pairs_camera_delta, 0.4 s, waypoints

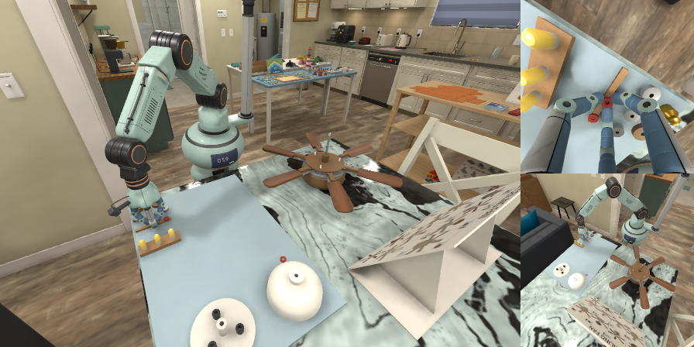R -344 153 747, 1 83 56, -51 -48 71, 13, tips 0 -14 147, 13 7 147, -12 7 147. Base. Camera 574, 0 -82 -57

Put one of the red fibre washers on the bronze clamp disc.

position x=+27 y=-48 z=-21 rotation rx=-0.1 ry=-2.7 rz=-1.9 grip=-13 thumb thumb_x=+0 thumb_y=+6 thumb_z=-3 index index_x=-7 index_y=-4 index_z=-4 middle middle_x=+7 middle_y=-4 middle_z=-4
